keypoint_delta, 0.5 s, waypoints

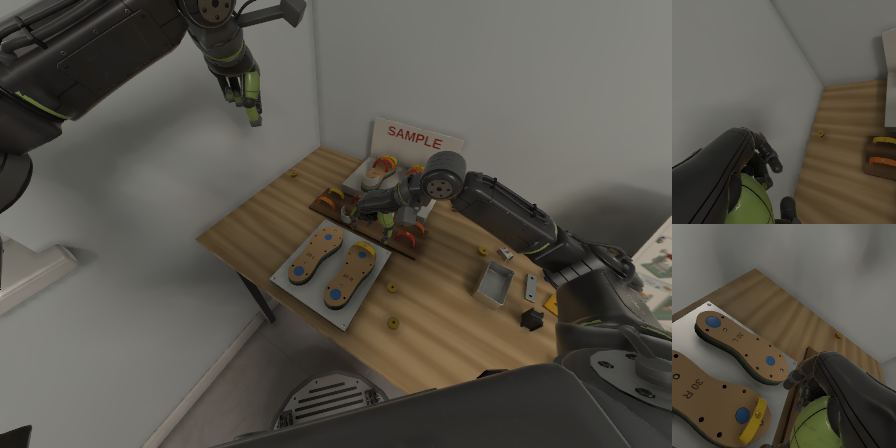R 81 427 347, -3 100 -5, -83 1 55, 44, tips 15 6 124, 15 87 125, 7 43 74, -10 40 66, -21 39 60. L -154 201 450, 0 100 0, 19 0 -98, 16, tips 17 -25 106, 17 -69 107, 6 -44 74, -10 -40 66, -21 -39 59. Base. Head -11 49. Camera 533, 0 75 66, 100 0 0

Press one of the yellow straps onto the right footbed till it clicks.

R496503495512501509505501514t500500500i500500500m500500500r500500500l500500500 L500500500501500496500500504t499500500i500500500m500500500r500500500l500500500 B500500500
